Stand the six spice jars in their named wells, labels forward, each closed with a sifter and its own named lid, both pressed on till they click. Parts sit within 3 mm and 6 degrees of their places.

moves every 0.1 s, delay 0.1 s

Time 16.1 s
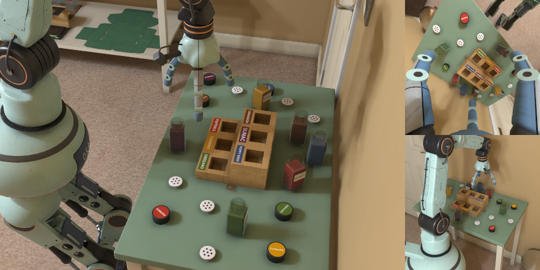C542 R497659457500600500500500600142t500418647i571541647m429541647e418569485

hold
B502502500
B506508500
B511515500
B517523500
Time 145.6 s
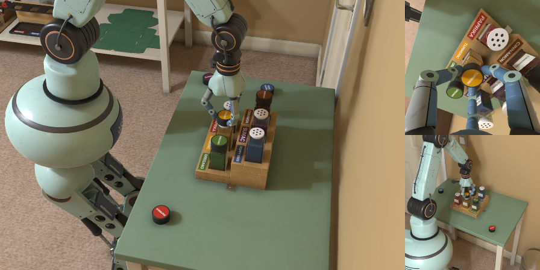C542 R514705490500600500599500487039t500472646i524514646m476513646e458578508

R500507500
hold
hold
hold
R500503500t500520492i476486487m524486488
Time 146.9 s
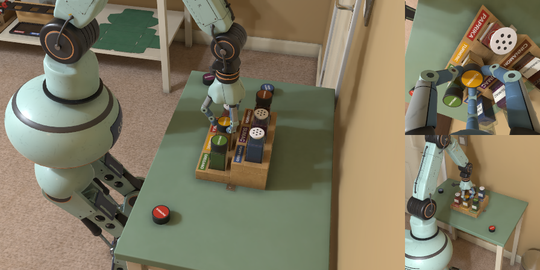C542 R514710490500600500599500487038t500473645i523513645m477514645e462580507

R500512499500500500500
hold
hold
R501506500t500520492i474486487m526485486
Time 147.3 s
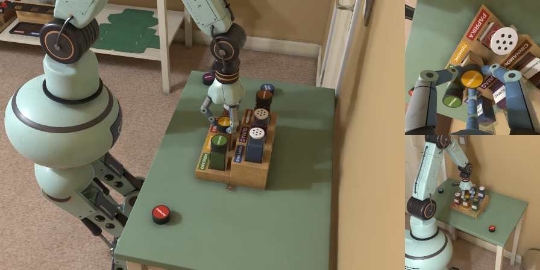C542 R514711490500600500599500487038t500473645i523513645m477513645e462580507

R501501500t500507498i490495497m510494497
R500500499t500499500i501500500m499500500
R500500500t500497500i502501500m498502500
R500498500t500496500i503502500m496502500
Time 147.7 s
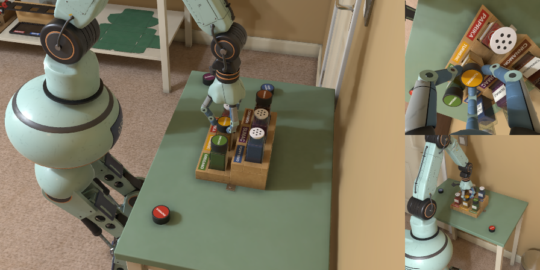C542 R514710490500600500599500487042t500470645i525514646m475514646e461580508

R500494500t500488500i510506500m489507500
R500483500t500489501i511507501m489506501
R499472499t500493501i508505501m492504501
R497464495
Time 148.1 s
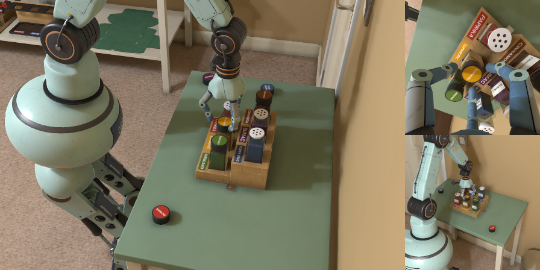C542 R514703490500600500599500487065t500459646i535520646m465520647e456577509

R492465489
R482476475
R473490462
R468498455
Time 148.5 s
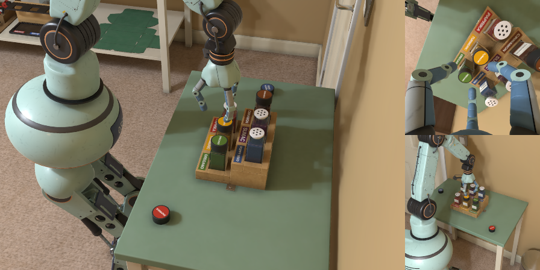C542 R507692480501600501599499487066t500459647i536520647m464520647e447572508

R466501453
R466506453
R467513454
R469523457
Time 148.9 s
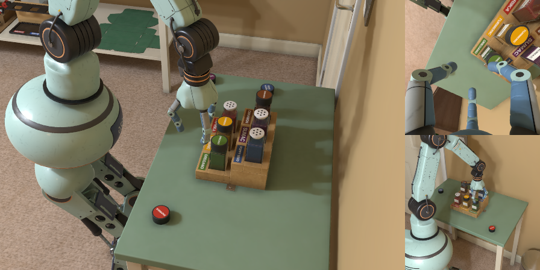C542 R492694459501600501599499487066t500459647i536520647m464520647e445572502

R470532459
R473535461
R473536461
R474538464
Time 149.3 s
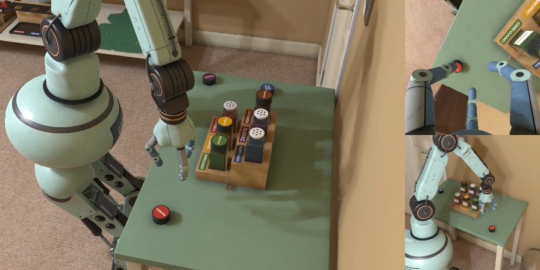C542 R480709441500600501599500487066t500459647i536520647m464520647e449578488

R477540468
R486535480
R494526492
R498515499m501500500
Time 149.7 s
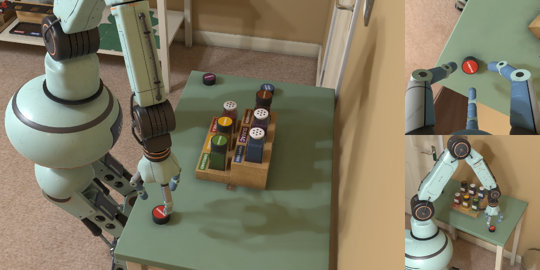C542 R473723432500600501599500487066t500459647i536520647m464520647e453587474

hold
hold
hold
R500511498t500505500i496498500m505497500
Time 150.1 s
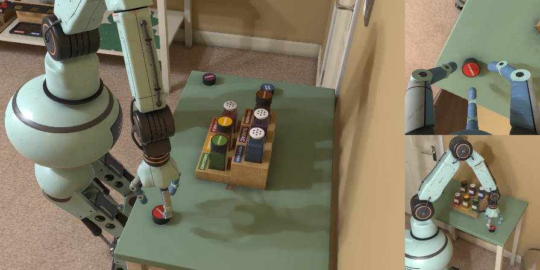C542 R473725432500600500599500487066t500459647i536520647m465520647e453587474

R499521497
R499521497t500505500i496498500m505497500
R500516498t500505500i496498500m505497500
R500509499t500505500i496497500m505497500
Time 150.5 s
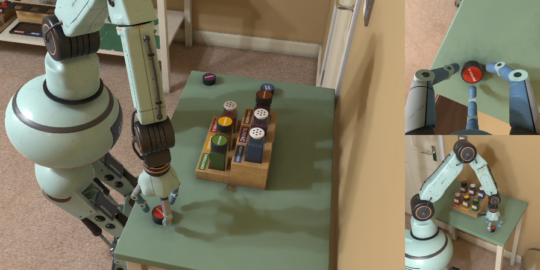C542 R473733431500600500599500487055t500465647i531518647m470517647e456593469

R500504499t500505500i496497500m505497500
Rt500505500i496497500m505497500
Rt500505500i495498500m505497500
Rt500505500i495498500m505497500
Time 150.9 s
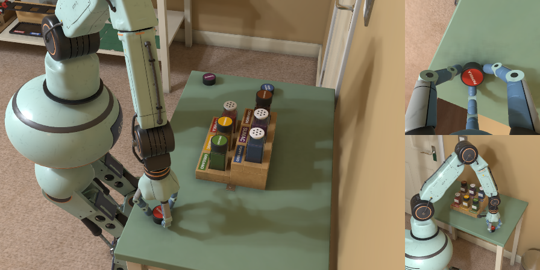C542 R473734431500600500599500487042t500471647i527515647m475514647e457593468

Rt500501500i499500500m502499499
Rt500505498i493496498m508496497
Rt500510496i487492494m514492493
Rt500514494i483490492m518489491
Rt500513495
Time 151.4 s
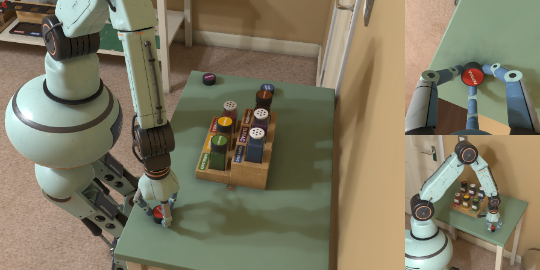C542 R473734431500600500599500487040t500472646i525514646m477514646e457593468

R500497500
R500493501500499500500
R503485506500498500500
R508477514500495500500
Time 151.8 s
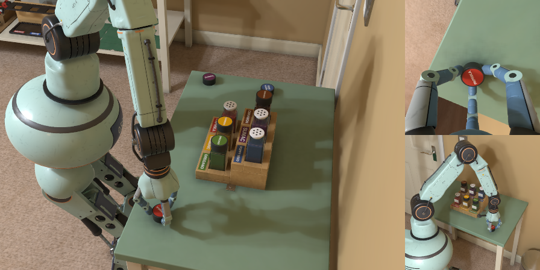C542 R473732431500600500599500488039t500472646i525514646m477513646e456591471

R515472526500485500500
R521470537500475500500
R524470542500468500500
R525469543501463500500
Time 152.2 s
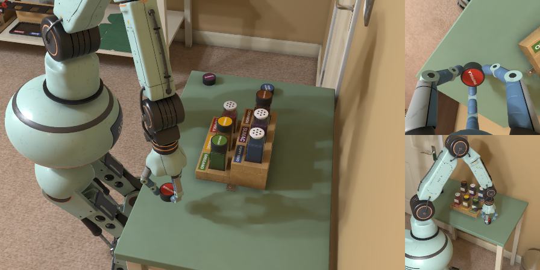C542 R480719444500600499599500515039t500472646i525514646m477513646e454581486

R525469543501462500500
R526470543501461500500
R527472544501461500500
R527476544501463500500
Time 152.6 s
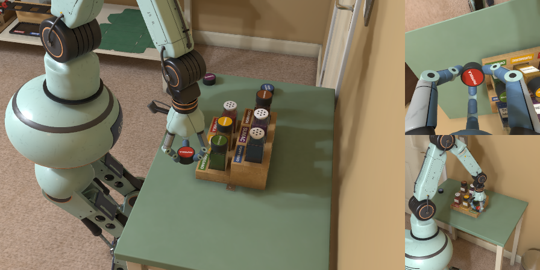C542 R492706463500600499574500567039t500472646i525514646m477513646e449574501

R528481547501462500500
R529486548501462500500
R530488549501462500500
R529489548501463500500
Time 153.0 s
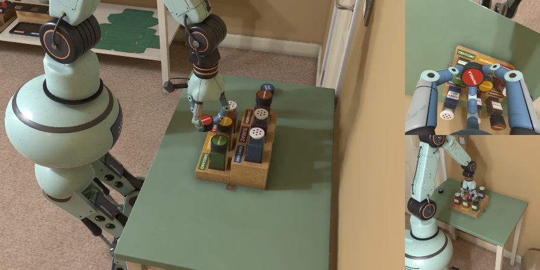C542 R504698484500600499525501597039t500472646i525514646m477513646e448572510

R529490548501462500500i485490493m516490493
R527492545502464500500
R521497535502472500500
R515503523501482499500
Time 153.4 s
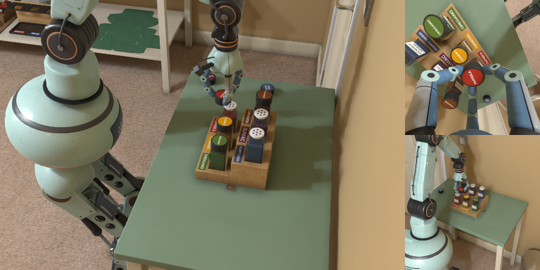C542 R516693505499600499471500596039t500472646i525514646m477513646e451573515

R508504512501490499500
hold
hold
hold
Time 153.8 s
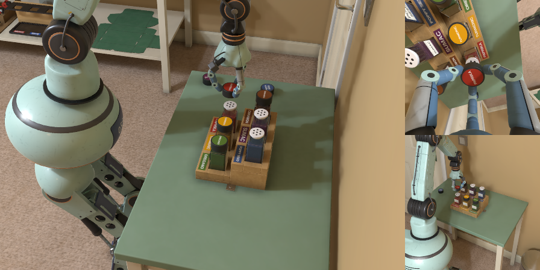C542 R518694509500600500459500591039t500472646i525514646m477513646e453574516

R501510500
R501519501
R502521501500499500500
R501518501
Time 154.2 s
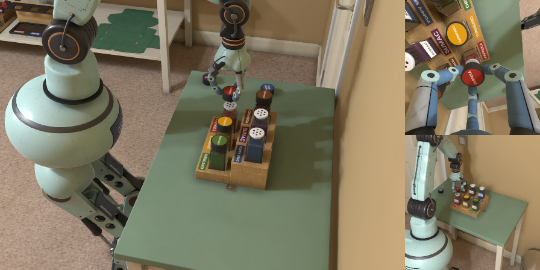C542 R519700510500600500459500591039t500472646i525514646m477513646e457576516

R500516500
R500513500
R500508500
Rt500513495m515489493
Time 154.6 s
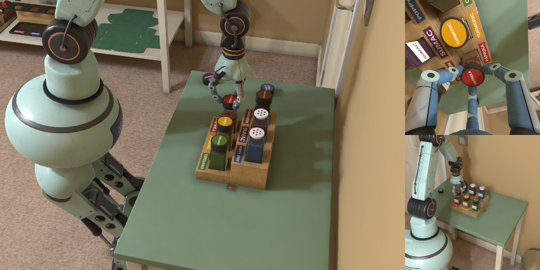C542 R519706510500600500458500591039t500472646i525514646m477513646e461579515

hold
hold
R500503500t500521491i476485488m524485487
R500506500t500528486i468480480m533480479
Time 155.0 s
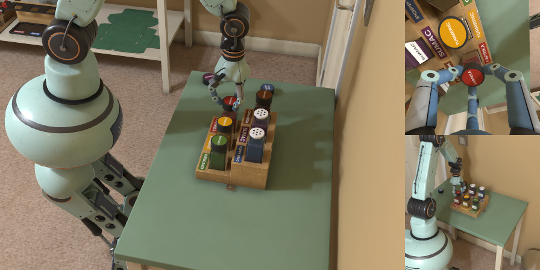C542 R519707510500600500458500591039t500472646i525514646m477513646e461579515

R500507500i468480479m533480478
R500506500t500529485
R500507500i468480479
R500508500
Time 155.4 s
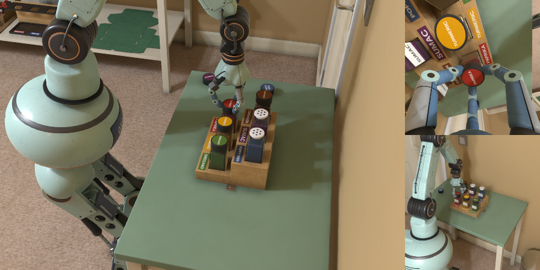C542 R519710510500600500458500591038t500473646i524514646m478513646e463580515

R500510500
R500513500
R500512500t500527486i467481479m534480477
hold
hold
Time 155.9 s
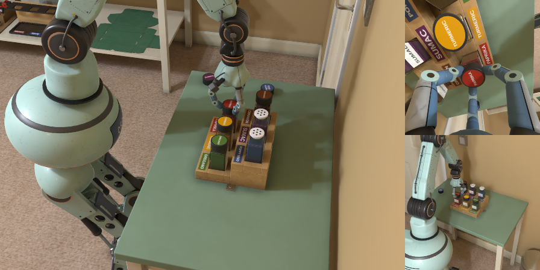C542 R519710510501600500458500591037t500474645i524515645m478514645e463580515

R500505500t500514495i482489493m518489492
R500500500t500500501i500500501m500499500
R500499500t500498500i501501500m499501500
R500499500t500496500i503502500m497502500
R500498500t500490500i508505500m490506500
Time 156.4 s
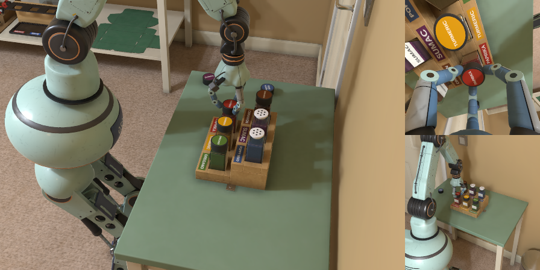C542 R519710510500600500458500591042t500471646i526516646m476515646e463580515

R500494500t500487500i511506500m487507500
R500482499t500491500i508504500m490505500
R499470500t500496500i504502500m495502500
R499460501500502500500t500500501m499500500
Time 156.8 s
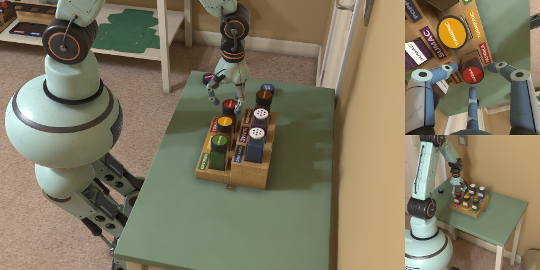C542 R519704510500600500458500591066t500459646i535521646m465521646e457577516

R499456505500504500500t500500501i500500501
R497470518500505501500
R494491532500505501500
R491507545500505501500
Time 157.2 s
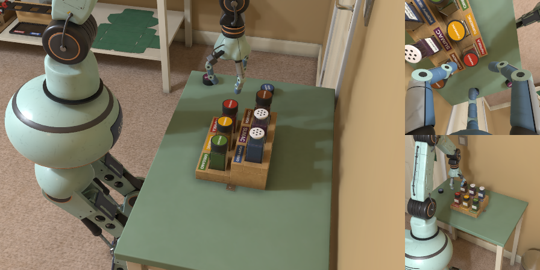C542 R518689515500600500464500593066t500459647i536521647m464521646e449572518

R489515553500505500500
R489521555500504500500
R489526555501505500500
R490527553501505500500
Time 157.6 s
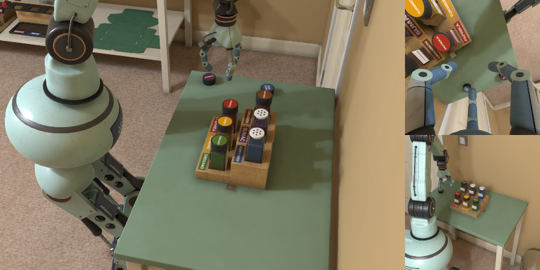C542 R513697538500600499471501596066t500459647i536521647m464521646e452574525

R490528553501505500500
R489528553501505500500
R489528553501505500500
R491529549501504500500
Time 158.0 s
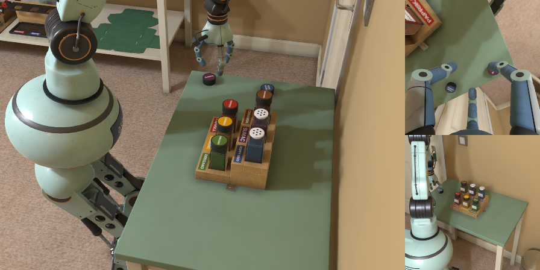C542 R508709561500600499478501598066t500459647i536521647m464521646e459580537

R492532544501504500500
R495530527501504500500
R498526512502503500500
R499516503
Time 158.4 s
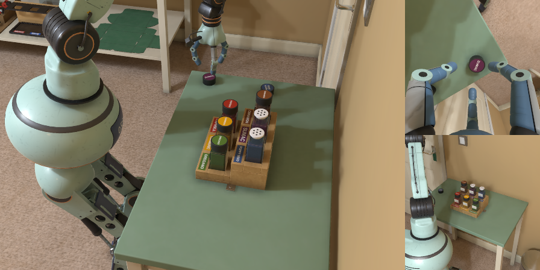C542 R505722577500600499484501599066t500459647i536521647m464521646e467588547

hold
hold
hold
R499510501t500505500i495497500m504498500
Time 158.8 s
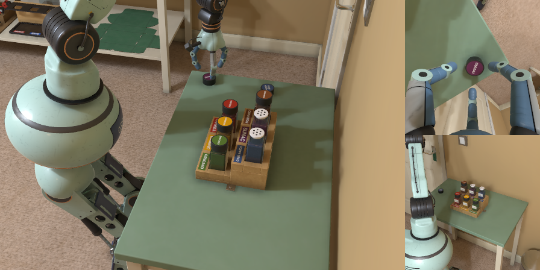C542 R505724577500600500485500599066t500459647i536521647m464521646e467588547

R498520503
R498521503t500505500m504498500
R499517502t500505500i495497500m504498500
R500510501t500505500i495497500m504498500
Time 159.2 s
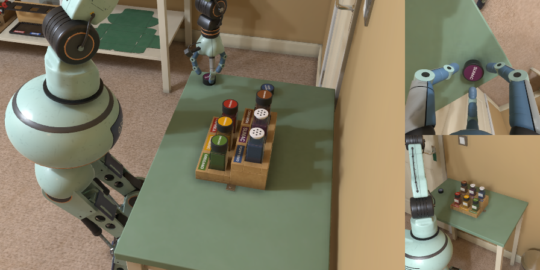C542 R504732578500600500485500599057t500464647i531518647m468519646e471593550

R500505500t500505500i495497500m504498500
Rt500505500i495497500m504498500
Rt500505500i495497500m504497500
Rt500505500i495497500m504497500
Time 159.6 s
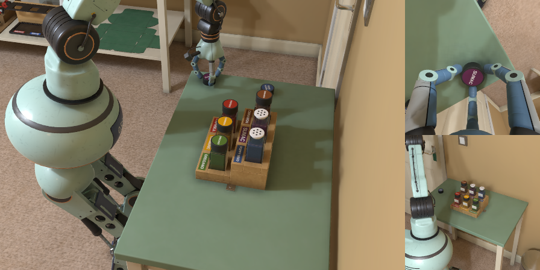C542 R504734578500600500485500599045t500470647i526515647m472516646e472594551

Rt500501500i499499500
Rt500503499i495497498m503498499
Rt500509497i489493495m510495496
Rt500514495i483490492m515491494
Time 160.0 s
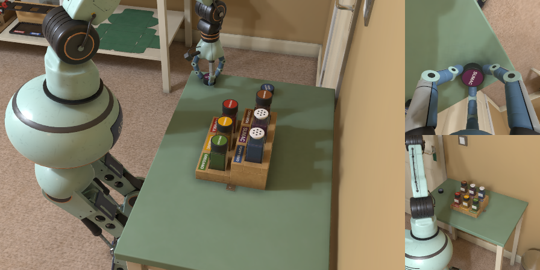C542 R504734578500600500485500599041t500472647i524514647m474515646e472594551

R500499500t500514494i483490492m516491493
R500497500
R500493498t500513495
R502484491500502500500i484489492
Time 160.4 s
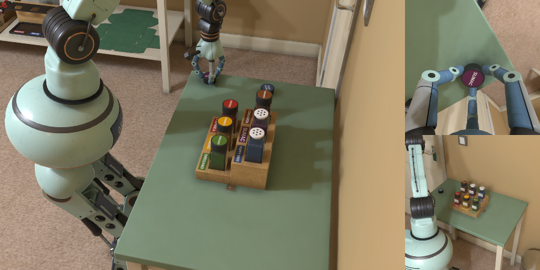C542 R504732578500600501485499599039t500473646i523514646m475515646e471593550

R506475482500506500500
R512470467500517500500
R516470453499528500500
R518470448499534500500
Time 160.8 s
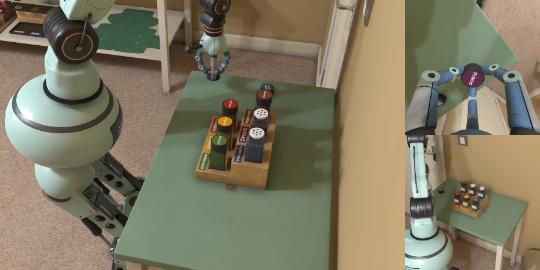C542 R509720564500600500510499600039t500473646i523514646m475515646e466585539

R519469448500537500500
R519469447500539500500
R519470447499538501500
R519469448499537501500
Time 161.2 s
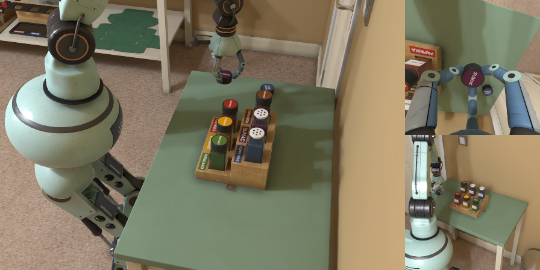C542 R517706541500600501562499578039t500473646i523514646m475515646e460579526

R519469448499538500500
R519469447499538500500
R519470446499538500500
R520473445499538500500
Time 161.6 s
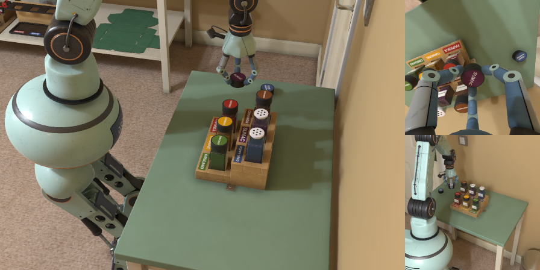C542 R526692517500600501595499531039t500473646i523514646m475515646e456576518

R521476445499537501500
R520478446499537501500
R520481446499537500500
R516489456499529500500
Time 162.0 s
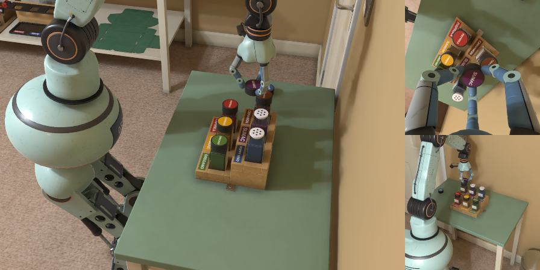C542 R535682493500600501597500475039t500473646i523514646m475515646e459578510

R510498470499520500500
R505501486499510500500
R502501496499503500500
R500500500
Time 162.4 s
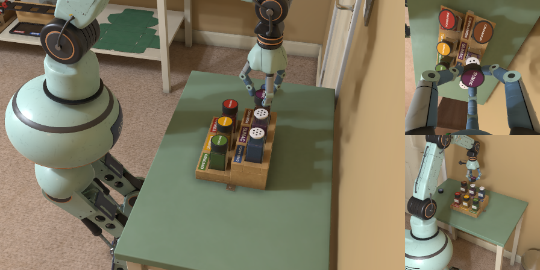C542 R537682485500600501590501457039t500473646i523514646m475515646e462580507

hold
R500502500
R500510501499499500500
R500518503500498500500
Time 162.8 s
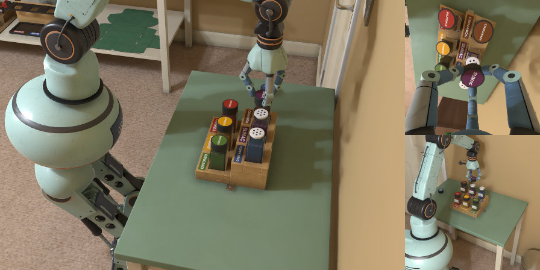C542 R537684485500600500591500458039t500473646i523514646m475515646e463581507

R500520502500497500500
R500519501
R500516500500499499500
R499513500
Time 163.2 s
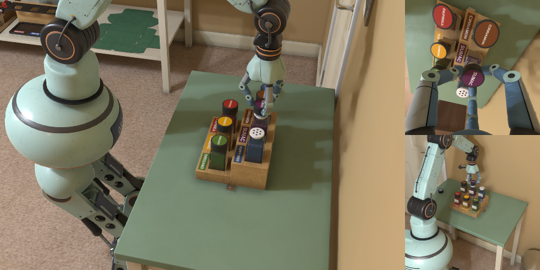C542 R537692486500600500592500461039t500473646i523514646m475515646e466583507

R499507500
R500502500
hold
R500500500
R500501500t500516493i480488490m519489491
R500503500t500525488i470482482m529483483
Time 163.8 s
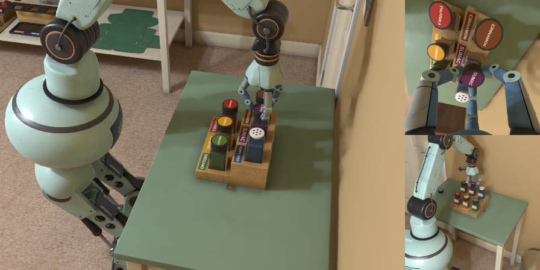C542 R537694486500600500592500461039t500473646i523514646m475515646e467583506

R500506500t500528486i466480478m533481479
R500506500
R500506500
R500507500
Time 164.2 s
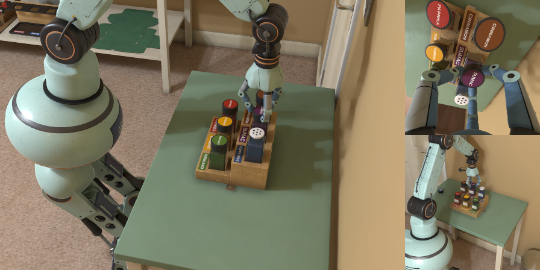C542 R537697486500600500592500461038t500474646i523513646m475515645e468584506

R500509500
R500511500
R500513500
hold
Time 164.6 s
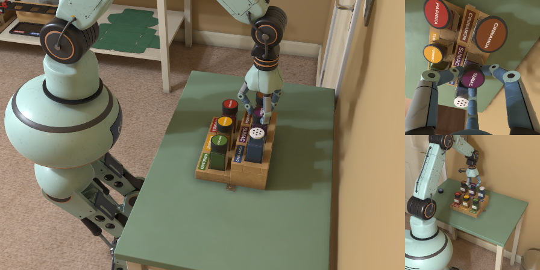C542 R537698486501600500592499461038t500474645i523513646m475515645e468585506

R500512500
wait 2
R500506500t500514494i481489491m518489492
R500500500t500499500i499500500m501500500
R501499500t500498500i502501500m499501500
R500499500t500496500i503502500m497502500
